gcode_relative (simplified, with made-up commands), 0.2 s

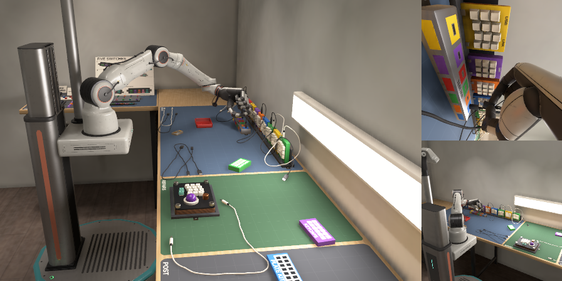R 760 234 87, 9 -86 -50, 98 0 18, 0, tips 26 53 154, 26 76 156, 10 64 89, -14 62 79, -32 60 71. Base. Camera 349 -1652 659, 12 93 -35, 99 -12 1

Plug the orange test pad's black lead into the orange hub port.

G91 G1 X6.5 Y-0.1 Z-14.6
M100 (thumb) 0.1 1.5 -1.0
M100 (index) 0.1 -1.1 -0.6
